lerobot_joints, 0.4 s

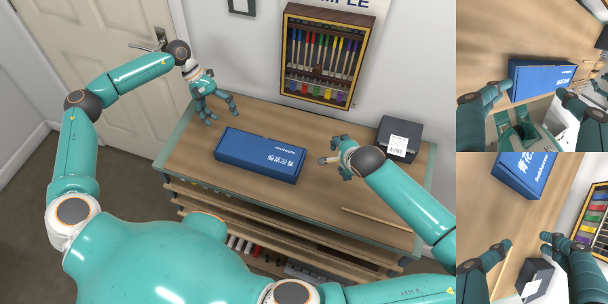R joints 70 82 -55 120 71 -56 31, 526 -232 983, 54 26 -80, 68 42 60, 45, tips 0 -42 146, 12 20 146, -12 21 146. L joints 89 57 -68 73 -57 78 -53, 547 138 985, -13 -55 -83, 14 -84 53, 78, tips 0 48 145, 12 -39 146, -12 -57 147. Torso joints 466. Base. Camera -71 -234 1855, 48 29 -83, 39 -92 -9
{"right_j1.pos": 70.0, "right_j2.pos": 82.0, "right_j3.pos": -54.8, "right_j4.pos": 119.9, "right_j5.pos": 70.9, "right_j6.pos": -56.0, "right_j7.pos": 30.8, "right_grip.pos": 36, "right_thumb_x.pos": 0.0, "right_thumb_y.pos": -42.0, "right_thumb_z.pos": 145.5, "right_index_x.pos": 11.5, "right_index_y.pos": 20.0, "right_index_z.pos": 146.5, "right_middle_x.pos": -11.5, "right_middle_y.pos": 21.0, "right_middle_z.pos": 146.5, "left_j1.pos": 89.1, "left_j2.pos": 57.0, "left_j3.pos": -68.2, "left_j4.pos": 73.0, "left_j5.pos": -57.4, "left_j6.pos": 78.1, "left_j7.pos": -52.7, "left_grip.pos": 62, "left_thumb_x.pos": 0.0, "left_thumb_y.pos": 47.6, "left_thumb_z.pos": 145.5, "left_index_x.pos": 11.5, "left_index_y.pos": -39.1, "left_index_z.pos": 146.4, "left_middle_x.pos": -11.5, "left_middle_y.pos": -56.9, "left_middle_z.pos": 147.0, "t1.pos": 465.7, "forward.pos": 0.0, "left.pos": 0.0, "turn_left.pos": 0.0}

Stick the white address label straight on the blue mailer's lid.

{"right_j1.pos": 56.7, "right_j2.pos": 86.6, "right_j3.pos": -50.2, "right_j4.pos": 128.6, "right_j5.pos": 35.3, "right_j6.pos": -57.0, "right_j7.pos": 72.2, "right_grip.pos": 24, "right_thumb_x.pos": 0.0, "right_thumb_y.pos": -28.2, "right_thumb_z.pos": 144.6, "right_index_x.pos": 11.5, "right_index_y.pos": 18.9, "right_index_z.pos": 145.8, "right_middle_x.pos": -11.5, "right_middle_y.pos": 18.5, "right_middle_z.pos": 145.8, "left_j1.pos": 92.5, "left_j2.pos": 52.5, "left_j3.pos": -70.2, "left_j4.pos": 66.7, "left_j5.pos": -58.6, "left_j6.pos": 85.0, "left_j7.pos": -68.6, "left_grip.pos": 62, "left_thumb_x.pos": 0.0, "left_thumb_y.pos": 51.2, "left_thumb_z.pos": 145.5, "left_index_x.pos": 11.5, "left_index_y.pos": -31.3, "left_index_z.pos": 146.5, "left_middle_x.pos": -11.5, "left_middle_y.pos": -57.3, "left_middle_z.pos": 146.9, "t1.pos": 465.9, "forward.pos": 0.0, "left.pos": 0.0, "turn_left.pos": 0.0}
